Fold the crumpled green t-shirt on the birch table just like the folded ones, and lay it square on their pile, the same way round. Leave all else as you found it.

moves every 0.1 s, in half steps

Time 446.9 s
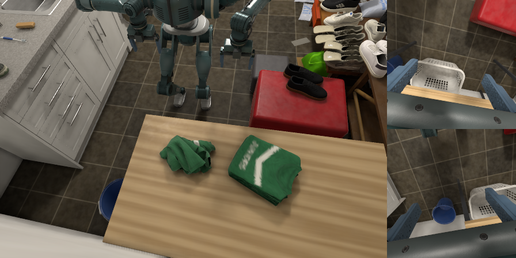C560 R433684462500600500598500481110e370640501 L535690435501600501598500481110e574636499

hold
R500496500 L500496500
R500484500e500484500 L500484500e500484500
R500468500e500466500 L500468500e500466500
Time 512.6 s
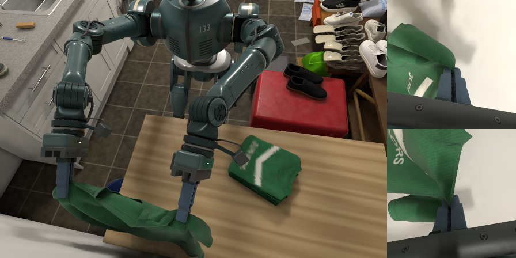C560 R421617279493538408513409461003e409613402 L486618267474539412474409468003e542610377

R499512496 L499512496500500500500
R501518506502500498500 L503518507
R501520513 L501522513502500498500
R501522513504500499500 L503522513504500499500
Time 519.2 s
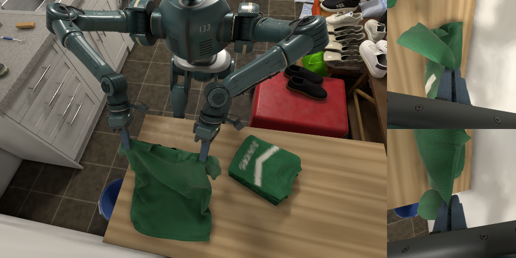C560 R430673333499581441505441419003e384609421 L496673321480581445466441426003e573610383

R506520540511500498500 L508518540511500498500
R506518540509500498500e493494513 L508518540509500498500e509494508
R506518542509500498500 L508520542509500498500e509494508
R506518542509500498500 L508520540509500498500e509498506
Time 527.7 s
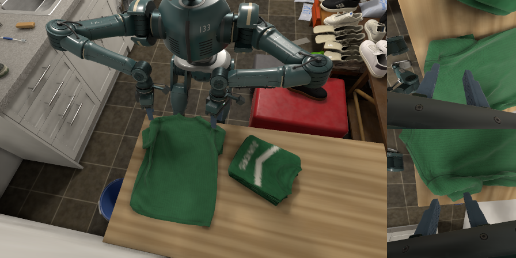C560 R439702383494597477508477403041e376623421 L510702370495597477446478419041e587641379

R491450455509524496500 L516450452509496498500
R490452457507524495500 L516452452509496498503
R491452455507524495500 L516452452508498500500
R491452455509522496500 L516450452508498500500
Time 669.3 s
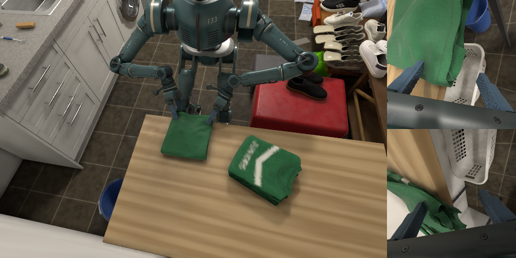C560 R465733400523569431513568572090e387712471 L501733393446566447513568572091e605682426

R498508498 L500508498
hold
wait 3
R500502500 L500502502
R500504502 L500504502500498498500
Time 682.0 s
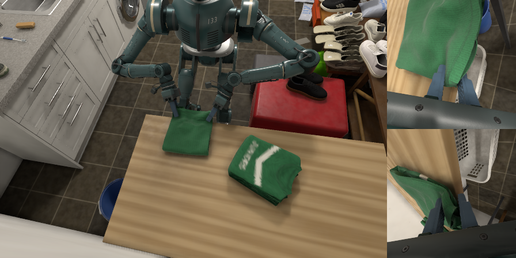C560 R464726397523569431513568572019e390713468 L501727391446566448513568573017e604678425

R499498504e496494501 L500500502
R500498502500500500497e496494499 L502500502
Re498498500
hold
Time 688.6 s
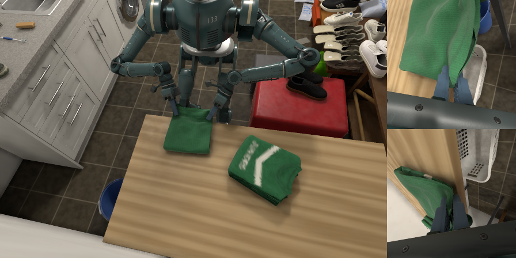C560 R464725398523569431513568572008e389711468 L501725391446566448513568572009e605677425

R500458500e500460498 L500456500e500458500
R500452500e501458496 L500450500e502458500
R502454500e500458498 L500454500e500458500
R500458500e500460500 L500460500e500460500
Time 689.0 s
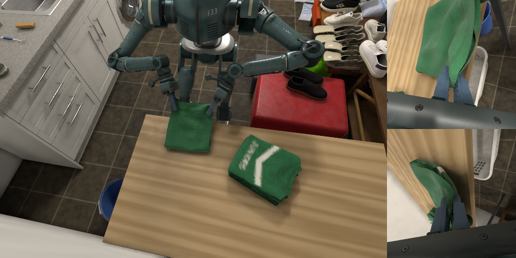C560 R464714398523569431513568572007e389702468 L501714391446566448513568572009e605667425

R500460500e500462500 L500462500e500462500
R500462500e500462500 L500462500e500462500
R500462500e500462500 L500462500e500462500
R500464500e500462502 L500462500e500462500
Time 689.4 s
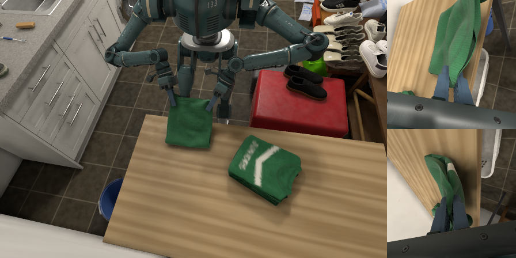C560 R464705398523569431513568572007e389693468 L501705391446566448513568572009e605659425

R500462500e500462502 L500462500e500462500
R500466500e500462502 L500466500e500462500
R500476500e499466506 L500476500e498468500
Le500484500
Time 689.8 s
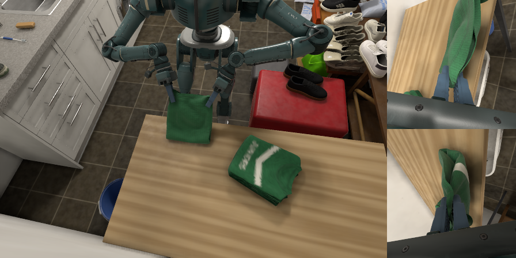C560 R464698398523569431513568572007e389685468 L501699391446566448513568572009e605651425

L500498500
hold
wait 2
R500498500
hold
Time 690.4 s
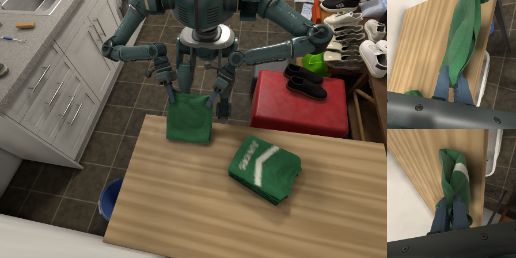C560 R464699398523569431513568572007e389685469 L501699391446566448513568572009e605650425

R500490498504502499500 L500490498506500499500
R500466492519502498500 L500468492519500498500
R499446487529500496500 L499448487529502496500
R499440487533500497500 L499442487536502495500
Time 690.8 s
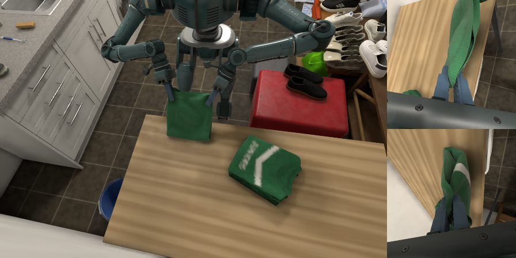C560 R464694396523575437514561578007e391680462 L501694390447571454514561578009e604644424

R500440488534502495500 L499440487536502495500
R500438488534502495500 L498440489535502497500
R500442488533498497500 L499444496535498497500
R504452489529490500500 L503452505531492498500
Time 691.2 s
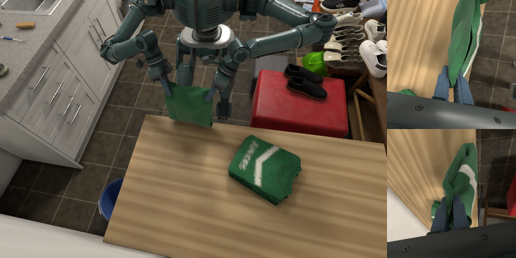C560 R464679393526589461516535592007e397671449 L501680387450584477516535592009e600635422

R506460489524486501500e522454464 L506462511524486501500
R504462489523484499500e514446470 L506464511524484501500
R504462489523482499500e512440474 L506464509525484499500
R504462489522482501500e518438473 L504464511525482499500
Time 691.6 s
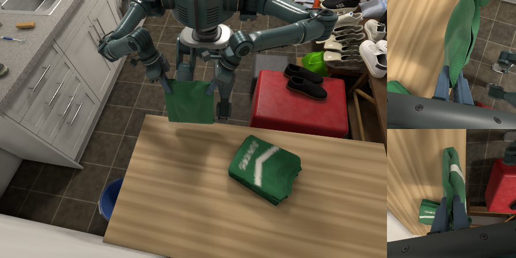C560 R465670391530594482505517598007e401659442 L502671389453587488505517598009e599631421

R505466487520482502500e519442477 L503468513522480501500
R507476487512478500500e518450481 L501476516514476503500
R509486486506474501500e513456488 L498486518505472503500
R509488486504470503500e517456487 L496490518504472501500
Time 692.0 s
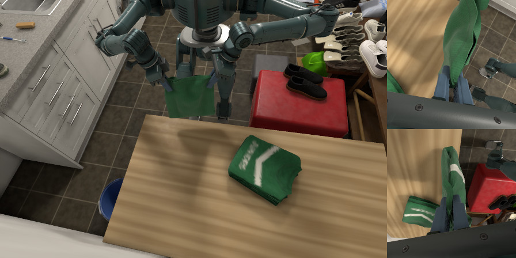C560 R466665388531595496491507599007e405647438 L502666391453588490490506599009e599628422

R509488486504470503500e521458486 L498490518504472501500
R507490485504472503500e525460487 L498488520504472503500
R507490485504472503500e524462491 L496488520504470503500
R509488486504472501500e531462488 L496488520506470501500
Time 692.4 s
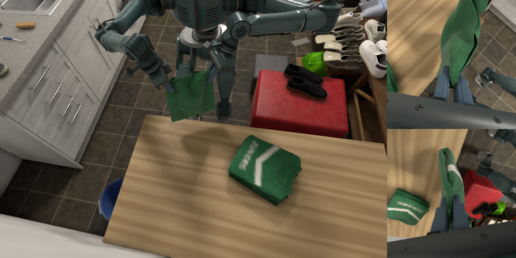C560 R468662384528596507466503594007e410638435 L502664396456588481466503594009e599625423

R508488483504472501500e535464489 L498490520506472501500
R508490483504472503500e539462490 L498490520504472503500
R507492487502476502500e535468491 L499490516504476503500
R503494495 L498494508502486500500
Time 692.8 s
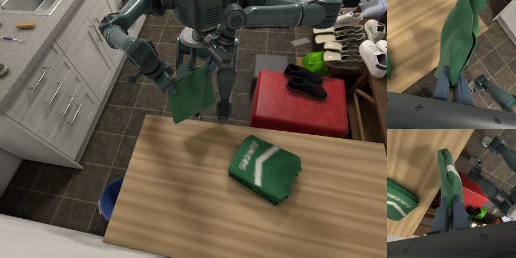C560 R470660381526596514449500586007e418631433 L501662400459588475449500586009e598621423

R500498498500496500500
hold
hold
hold
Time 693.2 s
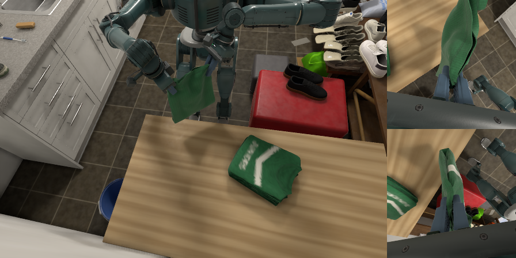C560 R470659381525596515446500584007e419630433 L501661400460588474446500584009e598621423

hold
R498500498
hold
hold
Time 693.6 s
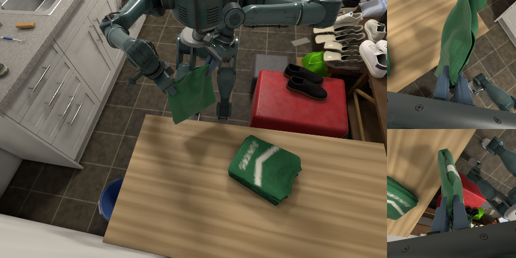C560 R470659380525596515446500584007e419630433 L501661400460588474446500584009e598621423

hold
hold
hold
B504500504
B514501515
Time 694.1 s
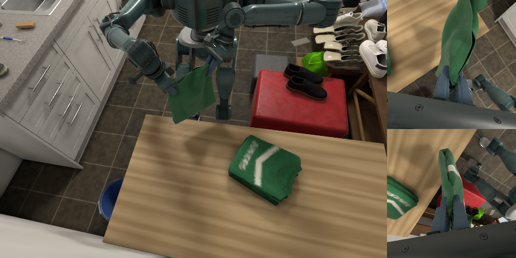C560 R471659379525596515446501584007e419630432 L502661400460588474445500584009e598621423

B528503530
B541505544
B551506556
B556507562
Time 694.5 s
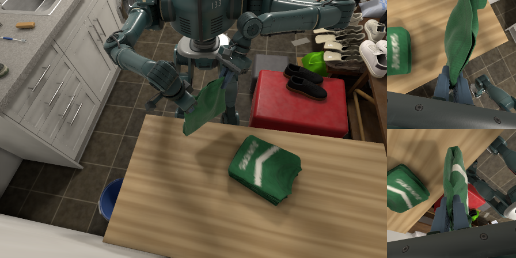C560 R489659357522596519434500575007e428630406 L517661382464588469434500575009e607621420

B558508564
B556507562
B550506555
B541505545
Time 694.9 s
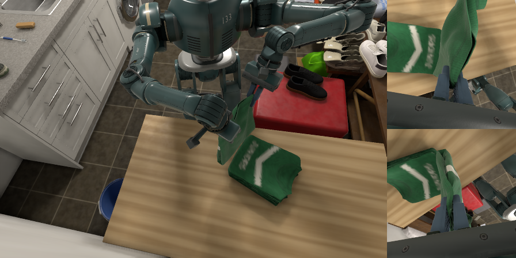C560 R515659333518596523422500562007e448630369 L538661362470588463422500562009e621621416

B528503532
B513502516
hold
hold
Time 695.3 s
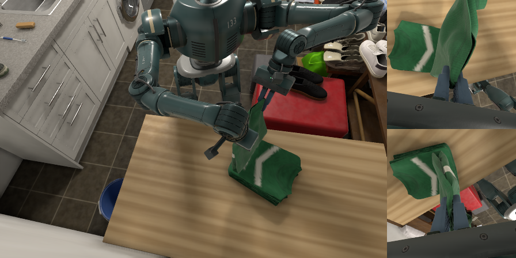C560 R523659329517596524419500559007e456630358 L544661359472588461419500558009e626621416

hold
hold
hold
hold
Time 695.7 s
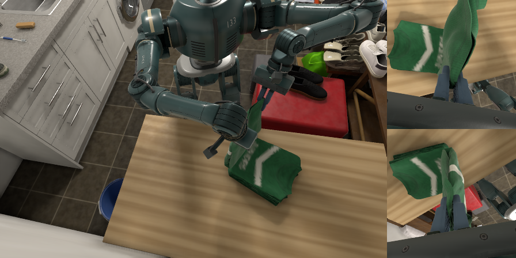C560 R522659329517596523419500559007e456630359 L544661359472588461419500559009e625621416

hold
R498500500 L498500500
R490500500500502500500 L492500500500502500500 B501500504
R481500502500504500500 L486500499500504500500 B502500509
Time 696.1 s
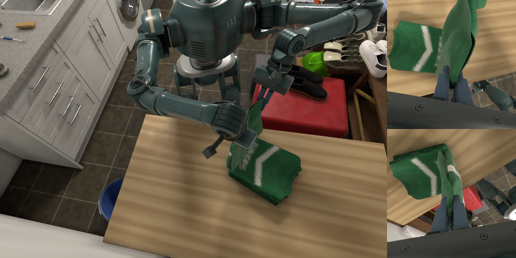C560 R522659329518596523419500559007e455630358 L544661359472588461419500559009e625621416

R477500503500504500500 L482500498500504500500 B503501512
R477500503500504500500 L482500498500504500500 B503501513
R479500504500504500500 L484500499500504500500 B503500512
R485500503 L488500500 B502500508
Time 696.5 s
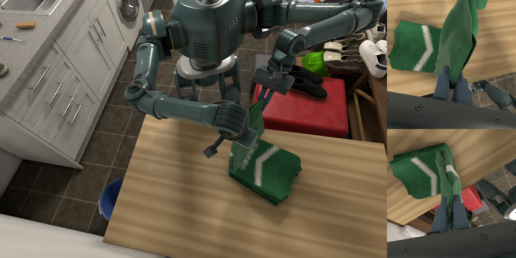C560 R522659329518596523419501559007e453631355 L544661359472588462419500559009e625620416

hold
hold
R500498500
hold
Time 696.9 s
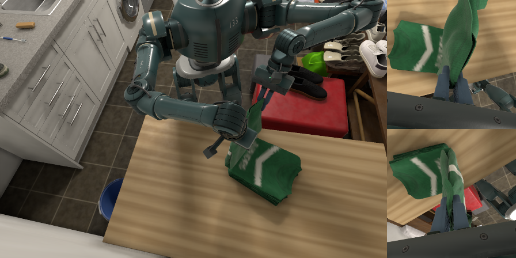C560 R522659329518596523419501559007e453631354 L544661359472588461419500559009e625620416

hold
hold
hold
hold
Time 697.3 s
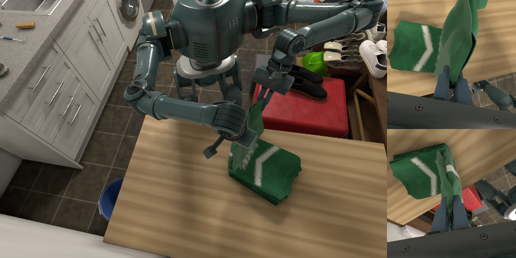C560 R522659329518596523419501559007e453631354 L544661359472588461419500559009e625620416

hold
hold
hold
hold
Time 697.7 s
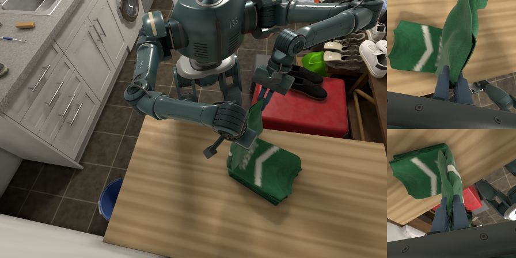C560 R522659329518596523419501559007e453631354 L544661359472588461419500559009e625620416

hold
hold
hold
hold
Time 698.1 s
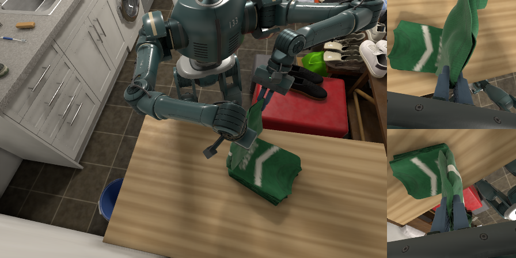C560 R522659329518596523419501559007e453631354 L544661359472588461419500559009e625620416

hold
hold
hold
hold
hold
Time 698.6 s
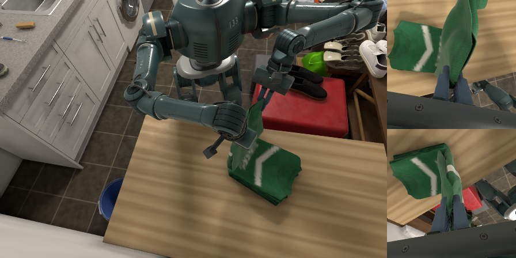C560 R522659329518596523419501559007e453631354 L544661359472588461419500559009e625620416

hold
hold
R498500500 L498500498 B500500501
R493500496500502500500 L495500497500500500500 B499500504
R487500495 L491500494500502500500 B499500507
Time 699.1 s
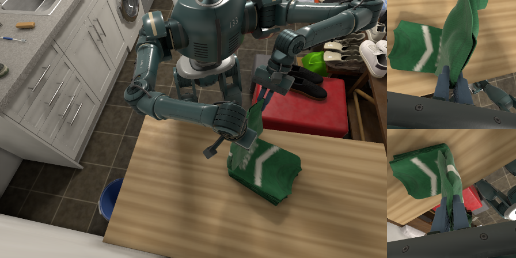C560 R522659329518596523419500559007e453631354 L544661359472588461419500558009e625620417

R483500494500504500500 L487500491500504500500 B498500509
R479500492500504500500 L484500489500506500500 B497500512
R475500491500506500500 L480498486500506500500 B497500515
R471498490500506500500 L479498485500506500500 B497500517
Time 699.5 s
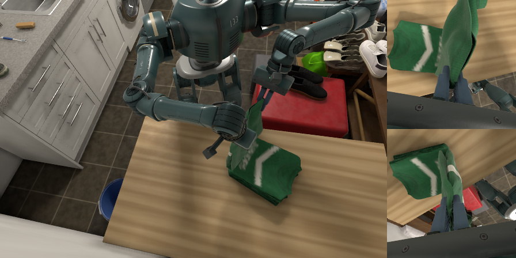C560 R522659329518596523419501559007e453632353 L544661359472588462419500559009e624620418

R468500487500508500500 L477500483500506500500 B496500519
R466500487500508500500 L473500480500506500500 B496500520
R464498488500508500500 L471498480498508502500 B496500521
R462500486500508500500 L471500480498508502500 B496500522
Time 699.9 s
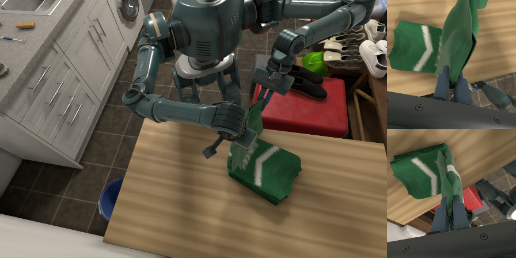C560 R522659329518596523419501559007e452632352 L544661359472588462419500559009e622620422

R462500486500508500500 L471500480500508500500 B496500522
R462500486500508500500 L471498480500508500500 B495500523
R464500486500508500500 L473500480500508500500 B495500522
R466500489500508500500 L475500483500508500500 B496500521
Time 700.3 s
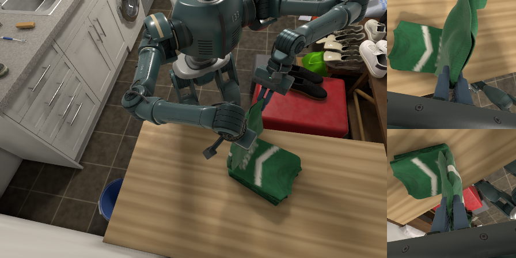C560 R522659329518596523419501559007e451633350 L544661359472588461419500559009e619620426

R468500489500508500500 L475500483500506500500 B497500519
R470500488500506502500 L477500481500506500500 B497500518
R473500490500506502500 L480500486500506500500 B497500516
R479500492500504500500 L484498489500504500500 B497500513
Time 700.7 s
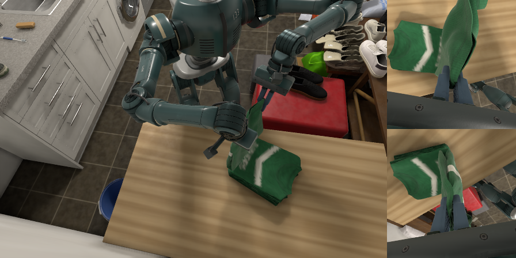C560 R522659329517596523419500559007e452634349 L544661359472588462419500559009e616621429

R483500492500504500500 L487498491498504500500 B497500510
R487500495 L489500494 B498500508
R490500498500502500500 L495500495 B499500505
L498500498 B500500502
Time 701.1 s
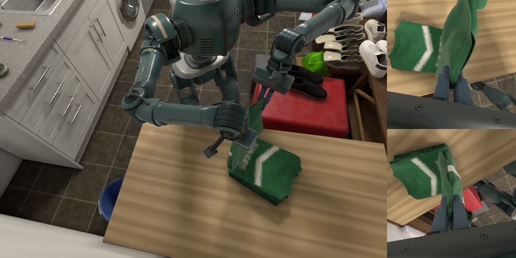C560 R522659329517596523419501559007e451634349 L544661359472588461419500558009e615621431

R496500499 L496500499502500500500 B500500502
R492500500 L492500498500502500500 B500500503
R488498500500502500500 L492500498500502500500 B500500505
R486498499500504500500 L490500498500502500500 B501500507
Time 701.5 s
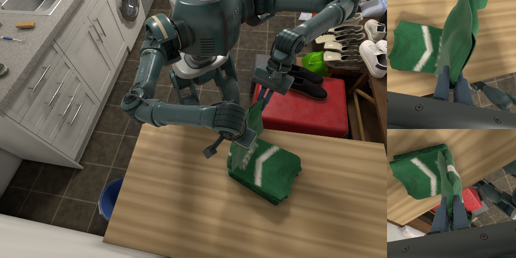C560 R522659329517596523419501559007e451634348 L544661359472588461419500559009e615621431

R484500499500504500500 L487500495500504500500 B501500509
R480502498500504500500 L483500494500504500500 B501500511
R474500499502504500500 L481500494500504500500 B500499513
R472498498500506500500 L477498493500506500500e484492487 B501499515
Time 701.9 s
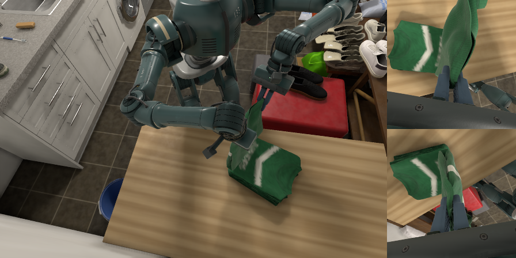C560 R522659329517596523419500559007e450635347 L544661359472588462419500559009e614621432

R468500497500506500500 L475498493500506500500 B501500517
R466500497500506500500 L475500493500506500500 B501500518
R464500499500508500500 L473500492500506502500 B501500520
R462500498500508500500 L469500492500508500500 B501499521
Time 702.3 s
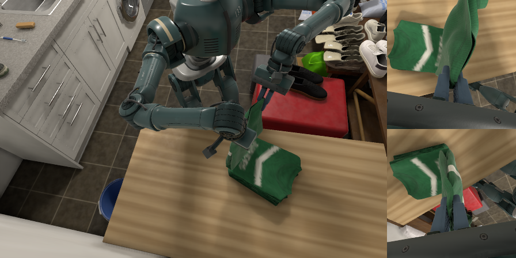C560 R522659329518596523419501559007e449636344 L544661359472588462419500558009e612620434

R460500496500508500500 L469500490500508500500 B501499521
R458500495500508500500 L468500489500508500500 B501499522
R458500497500508500500 L467500491500508500500 B501500523
R458498497502508500500 L467500491498508500500 B501500524
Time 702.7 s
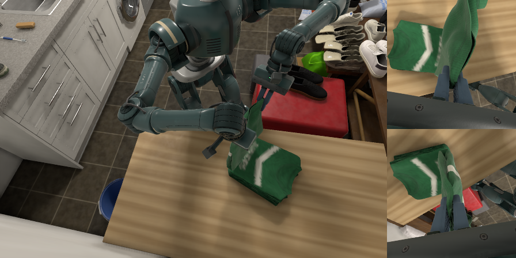C560 R522659329518596523419501558007e449637342 L544661359472588462419500558009e610620436

R458498497502508500500 L468500489498508500500 B502499523
R456500497500510500500 L468500489500508500500 B502499523
R456502495500510500500 L466500489502508500500 B501499523
R460500498500508502500 L467498491500510500500 B501500523
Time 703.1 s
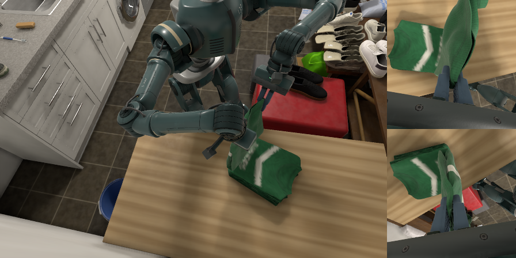C560 R522659329518596523419501559007e448638339 L544662359472588462419500558009e607621438

R462498498500508502500 L469498492498508500500 B501500522
R462500496500508500500 L471500490500508502500 B501500521
R462500498500506500500 L471500490500508502500 B501499519
R464500497500506500500 L471500492500506500500 B501499518
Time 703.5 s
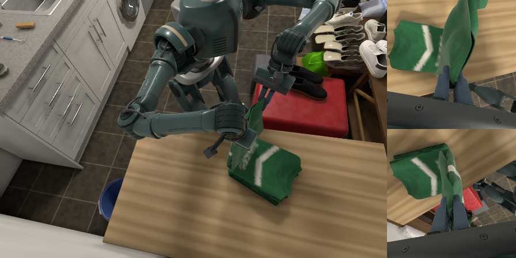C560 R523659329517596523419501559007e449638337 L545661359472588462419500559009e605621440

R468500497500506500500 L475500493500506500500 B501499517
R470500498500506500500 L479498494500506500500 B501500516
R474500499500506500500 L481500494500504500500 B501500514
R478500498 L483500494500504500500 B501500513
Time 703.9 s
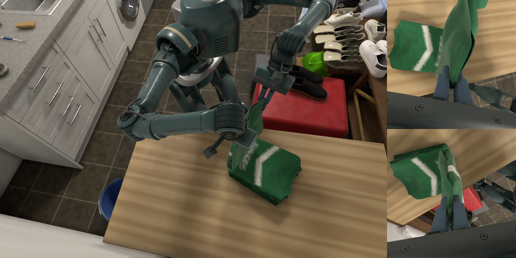C560 R522659329518596523419501558007e448639336 L544661359472588462419500559009e603622442

R482500498500504500500 L485500495 B500500511
R486500499 L489500496500502500500 B500500508
R488498500500502500500 L492500498 B500500506
R492500498 L494500499 B501500504
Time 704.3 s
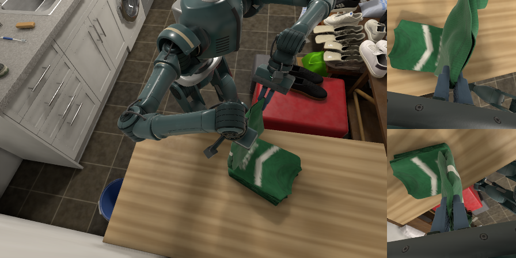C560 R523659329518596523419501558007e449639336 L545661359472588461419500558009e602622443

L496500499500500500500
R500500500
hold
hold
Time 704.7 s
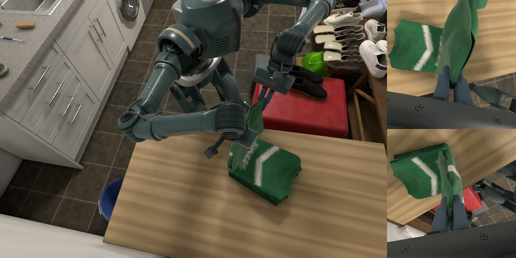C560 R523659329518596523419501558007e449639336 L544661359472588461419500558009e602622442

hold
hold
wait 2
L500500500
R500508500e500508500 L500508500e500508500
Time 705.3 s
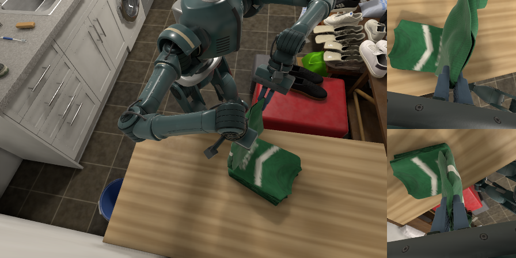C560 R523659329518596523419501558007e449639336 L545661359472588461419500558009e602622442

R500522500e500522500 L500522500e500522500
R500534500e500534500 L500534500e500534500
R500534500e500536500 L500534500e500536500
R500524500e500526500 L500522500e500524500
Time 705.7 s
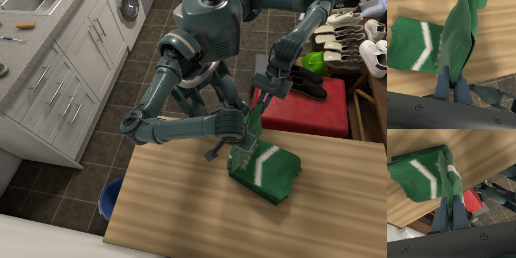C560 R523665329517596523419501558007e449645336 L544667359472588461419500558009e602628442

hold
hold
L500500500
L500502500
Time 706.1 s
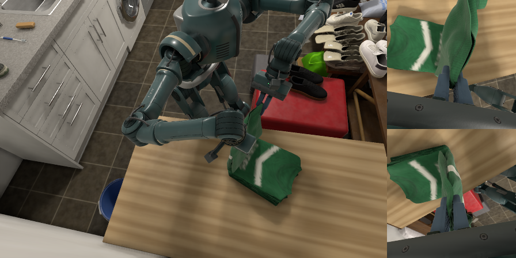C560 R523667329518596523419501558007e449647336 L544669359472588461419500558009e602629442

R498504498503496505500 L496504499501496504500
R497506495504494509500 L490506500505494507500
R499506494504494509500 L490506500505494507500
R499506494502494509500 L490504500505494507500
